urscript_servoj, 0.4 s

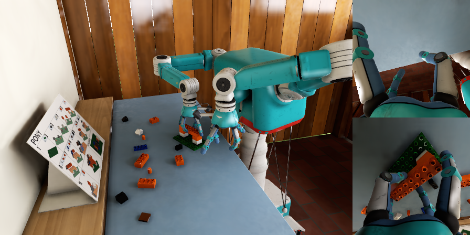R joints 92 33 -80 114 87 -83 84, 352 -38 68, 1 0 -100, 96 28 1, 28, tips 0 -20 122, 75 0 122, 0 21 122, -76 0 121. L joints 133 86 -122 119 -65 75 -28, 400 337 202, 0 0 -100, 29 -96 0, 46, tips 0 30 123, 96 0 109, 0 -29 123, -96 0 109. Torso joints 303. Base. Camera 797 959 651, -32 -84 -43, -92 38 -5
servoj([1.6065, 0.5682, -1.3916, 1.9974, 1.5237, -1.4499, 1.4668]) # right
rq_move(198) # right
set_thumb([0.000, -0.020, 0.122]) # right
set_index([0.075, 0.000, 0.122]) # right
set_middle([0.000, 0.021, 0.122]) # right
set_ring([-0.076, 0.000, 0.121]) # right
servoj([2.3187, 1.5080, -2.1222, 2.0723, -1.1421, 1.3083, -0.4832]) # left
rq_move(162) # left
set_thumb([0.000, 0.030, 0.123]) # left
set_index([0.096, 0.000, 0.109]) # left
set_middle([0.000, -0.029, 0.123]) # left
set_ring([-0.096, 0.000, 0.109]) # left
set_torso([0.303])
set_base([0.000, 0.000, 0.0000])

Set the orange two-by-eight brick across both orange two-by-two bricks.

servoj([1.6060, 0.5669, -1.3918, 1.9974, 1.5234, -1.4501, 1.4678]) # right
rq_move(167) # right
set_thumb([0.000, -0.029, 0.123]) # right
set_index([0.087, 0.000, 0.116]) # right
set_middle([0.000, 0.029, 0.123]) # right
set_ring([-0.087, 0.000, 0.115]) # right
set_index([0.095, 0.000, 0.109]) # left
set_base([0.000, 0.000, 0.0003])
